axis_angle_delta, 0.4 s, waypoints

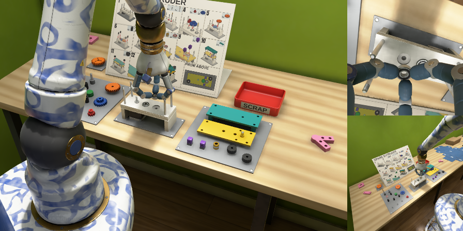R 455 -41 94, 1 0 -100, 33 94 0, 15, tips 0 -18 133, 14 8 132, -11 7 133. Base. Camera -343 -363 694, 75 25 -62, 31 -95 -1

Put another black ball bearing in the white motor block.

position: 0.0 0.0 -2.6; rotation: -0.86 -0.32 0.40 0.3; gripper: 0.0; thumb: 0.0 1.0 -0.6; index: -1.2 -0.7 -0.9; middle: 1.2 -0.8 -0.9
base: 0.0 0.0 0.0
